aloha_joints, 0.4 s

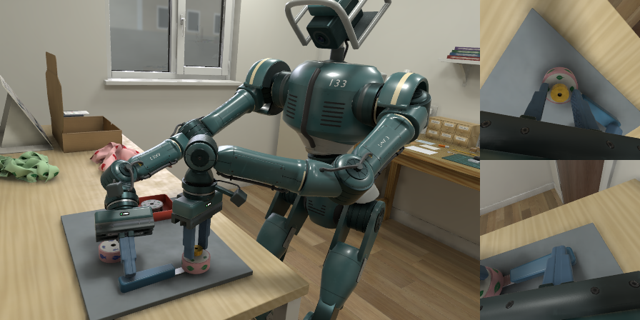R joints 60 8 -45 36 -94 55 -64, 683 -30 849, 33 72 -61, 91 -42 1, 0. L joints 65 1 -59 59 -128 100 148, 551 10 862, 1 0 -100, 98 19 1, 37. Torso joints 374. Base. Camera 1001 489 1272, -73 -61 -31, -66 75 8
[1.136, 0.020, -1.026, 1.027, -2.231, 1.742, 2.583, 0.34, 1.053, 0.136, -0.782, 0.633, -1.633, 0.963, -1.113, 0.00, 0.374, 0.000, 0.000, 0.000]

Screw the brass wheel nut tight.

[1.139, 0.015, -1.027, 1.015, -2.232, 1.738, 2.585, 0.00, 1.055, 0.128, -0.786, 0.608, -1.636, 0.966, -1.121, 0.01, 0.373, 0.000, 0.000, 0.000]
